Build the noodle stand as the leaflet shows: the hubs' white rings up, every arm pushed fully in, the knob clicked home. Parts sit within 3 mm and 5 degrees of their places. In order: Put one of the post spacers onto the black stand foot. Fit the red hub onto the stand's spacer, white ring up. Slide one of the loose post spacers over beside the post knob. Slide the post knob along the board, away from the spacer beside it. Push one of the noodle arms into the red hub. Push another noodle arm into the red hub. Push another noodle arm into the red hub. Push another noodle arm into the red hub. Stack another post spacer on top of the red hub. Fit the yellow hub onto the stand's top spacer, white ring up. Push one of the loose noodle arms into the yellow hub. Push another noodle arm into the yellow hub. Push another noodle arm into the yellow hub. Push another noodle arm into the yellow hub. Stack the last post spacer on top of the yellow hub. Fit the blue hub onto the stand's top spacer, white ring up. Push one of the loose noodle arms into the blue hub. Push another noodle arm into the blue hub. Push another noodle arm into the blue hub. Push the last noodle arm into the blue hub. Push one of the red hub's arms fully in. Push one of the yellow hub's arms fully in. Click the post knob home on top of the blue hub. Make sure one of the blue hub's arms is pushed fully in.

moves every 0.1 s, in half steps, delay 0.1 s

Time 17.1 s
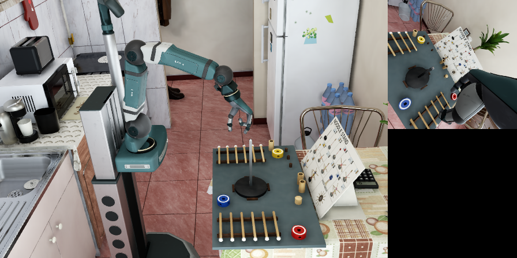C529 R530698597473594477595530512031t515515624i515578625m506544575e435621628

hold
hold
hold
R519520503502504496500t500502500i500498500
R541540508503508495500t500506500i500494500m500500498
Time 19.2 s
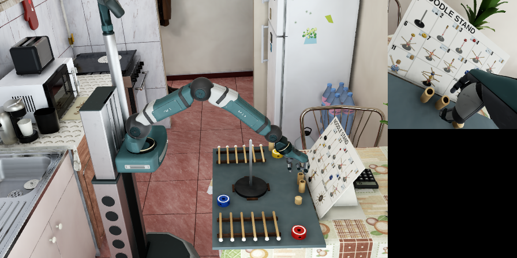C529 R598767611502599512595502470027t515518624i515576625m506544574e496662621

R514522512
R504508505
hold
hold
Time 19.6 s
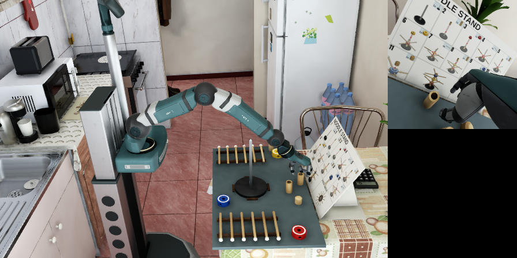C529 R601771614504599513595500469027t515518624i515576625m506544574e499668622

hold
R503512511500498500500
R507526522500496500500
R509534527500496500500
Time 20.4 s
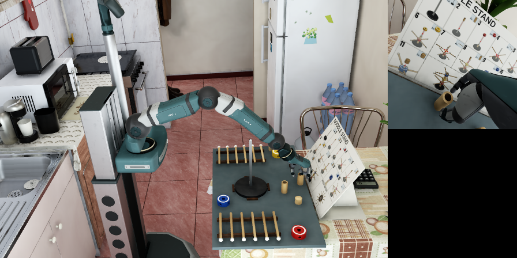C529 R603780620503599513596500473027t515518624i515576625m506544574e502674624

hold
Rt500504500i500496500
Ri500496500
Rt500503500i500496500
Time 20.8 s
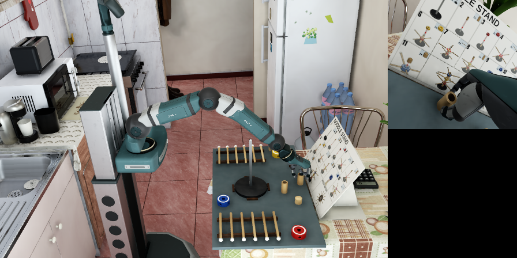C529 R603781621504599513596500473020t515523624i515572625m506544574e503675625

Rt500503500i500496500
Rt500504500i500496500
Ri500496500
Rt500504500i500495500
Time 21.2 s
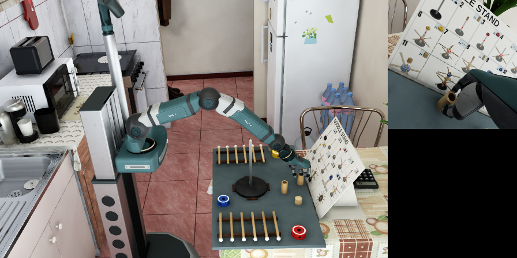C529 R603781621504599513596500473014t515526624i515567625m506544574e503675625

Rt500502499i500497499
Rt500506498i501494498m500500498
Rt500510497i501491497m500500497
hold
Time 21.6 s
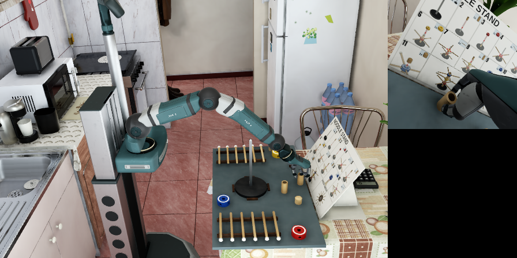C529 R603781621504599513596500473012t515527624i516565625m506544573e503675625

Ri501491498m500500497
Rt501509498m500500497
Rm500500497
Rm500500497
hold
Rm500500497
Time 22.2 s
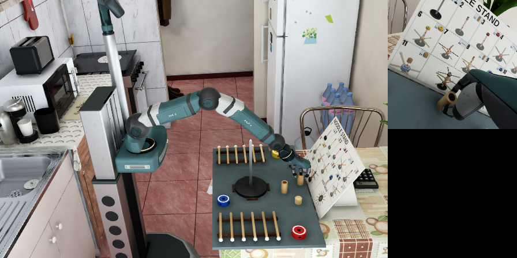C529 R603781621504599513596500473012t515527624i515565625m506544568e503675625

hold
Rm500500497
R497496501
R485476499496496503500
R469452500495492506500m500501498
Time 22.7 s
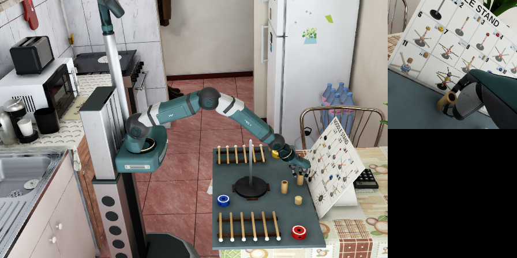C529 R603780621503599513596500473012t515527624i515565625m506544564e503675625

R446428499495492506500
R429410497495494506500
R421398495498498504500
R421394495502502501500
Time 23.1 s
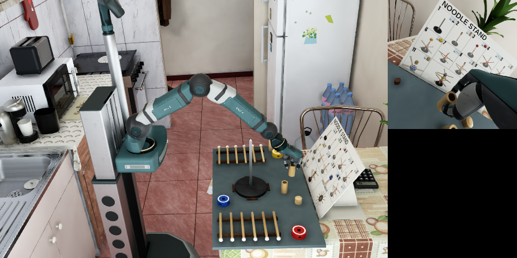C529 R591764620499600509598503478012t515527624i515565625m506545563e495660625

R423392496503506499500
R425392497504508497500
R423390496504508497500
R423392496504508497500
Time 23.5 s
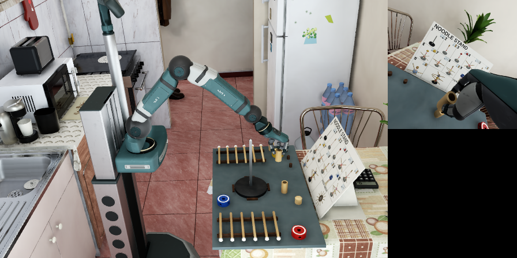C529 R575741620502599511597501474012t515527624i515565625m506545563e477639626

R421394495504508497500
R420396495503508499500
R417404495502506501500
R418418498502504501500
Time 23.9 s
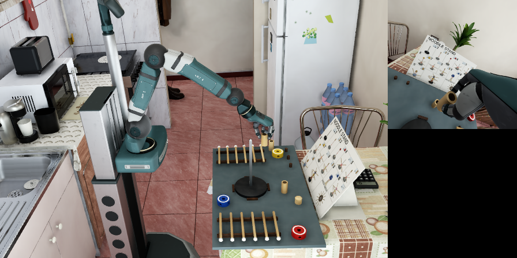C529 R558719618505599513595499469012t515527624i515565625m506545563e454626628

R433450499501504503500
R454480499
R479498498
hold
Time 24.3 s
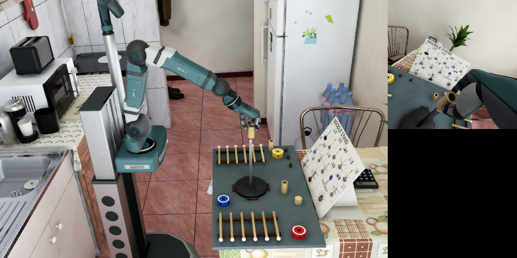C529 R545711618505599513594500467012t515527624i515565625m506545562e436621630

hold
hold
hold
R498514499499500497500
R497532501
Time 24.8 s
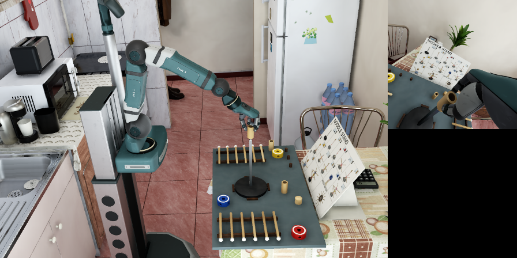C529 R545711618505599513594500467012t515527624i515565625m506545562e436621630

R498544499503502499500
R500548500504508500500
R499538497512516495500
R497526496518526491500
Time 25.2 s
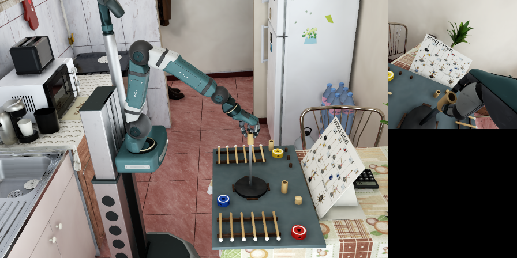C529 R545720618507599515593500463012t515527624i515565625m506545563e439622629

R495518497522530489500
R495516497523530487500
R495518497521530486500
R495522497522528484500
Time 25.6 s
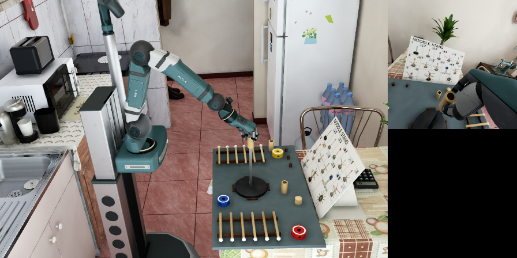C529 R545724618520594528583499444012t515527624i515565625m506545562e440622629

R496526498523528482500
R496534498521524481500
R498560499514516487500
R498586499
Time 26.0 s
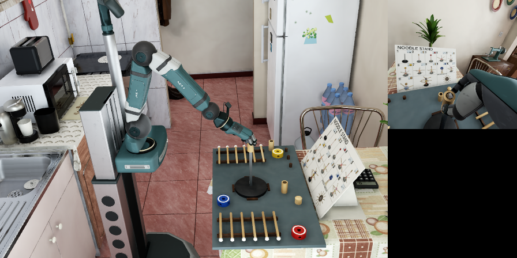C529 R545730618537586536571499430012t515528624i515565625m506545562e442623628

R500604500503502499500
R500608500
R500610500
R501612498
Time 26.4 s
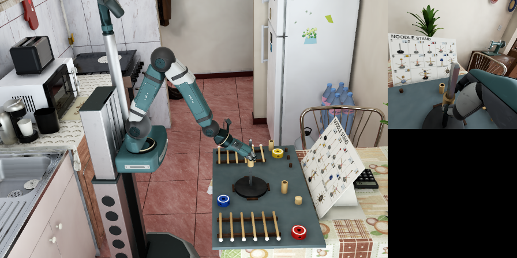C529 R545751618538585537570500428012t515528624i515565625m506545562e460629625

R501606498
R500596500
R500570500t503509498
R498544499
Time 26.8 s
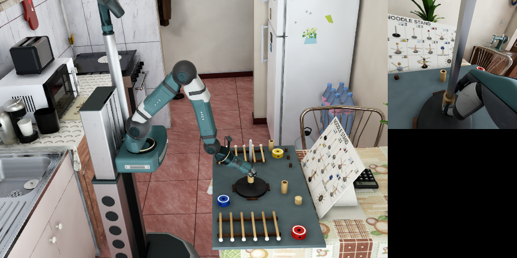C529 R545773618538585537570500428012t515528624i515565625m506545562e480643621

R498520499
hold
hold
R500500500
Rt501507499i501493498
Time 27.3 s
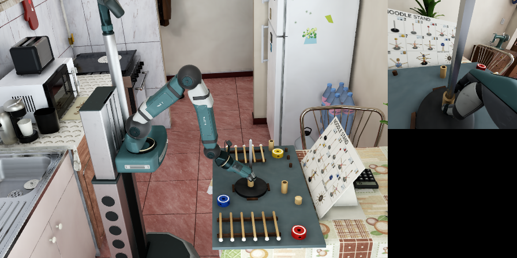C529 R544777618538585537570500428012t516528624i515565625m506545562e485648620

R501500498t500502500i500498500
Rt500499500i500501500
Rt500497500i500503500
Rt500495500i500505500
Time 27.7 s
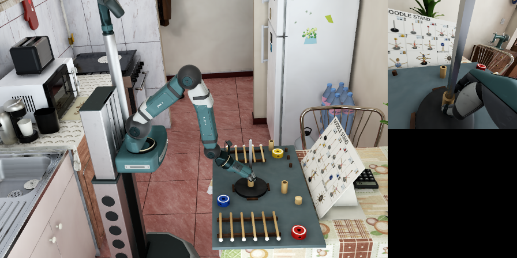C529 R545777618538585537570500428014t516526624i515566625m506545562e485648620

Rt500494500i500508500m500499505
Rt500496500i500506500m500499506
Ri500503500m500500506
Rm500500506
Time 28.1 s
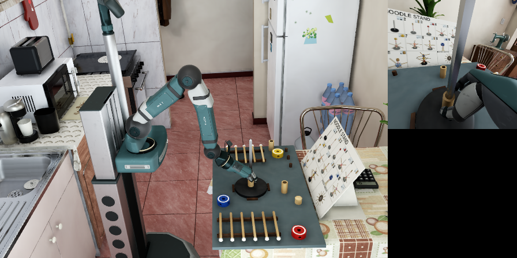C529 R545777618538585537570500428023t516521624i515573625m506544567e485648620

Rm500500506
hold
hold
R496498498500500500500t500494500i500506500
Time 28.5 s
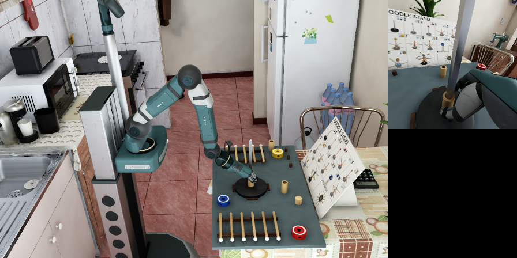C529 R545777618538585537570500428023t515520624i515574625m506544574e485648620

R480486483500506500500t500483500i500516500
R466476460500510500500
R484476426495512504500
R513486396491512509500
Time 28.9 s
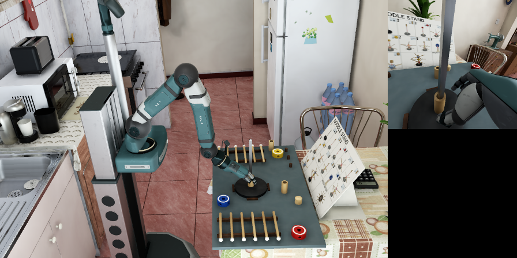C529 R540774612540585535566500425045t515506624i515588626m506544574e482645619

R539496381487508511500t500499500
R552502378487506511500
R557504376487504511500
R557504372486502513500
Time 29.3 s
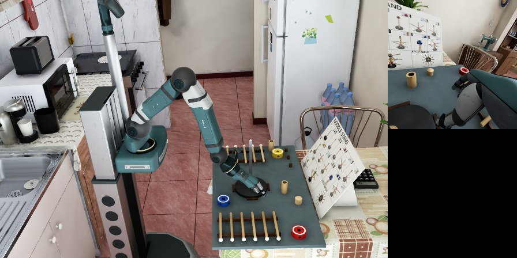C529 R549773588534590525562499421048t515504624i515589625m506544574e479645610

R554504373488500514500
R556504374488498514500
R556504374488496514500
R557504376489496512500
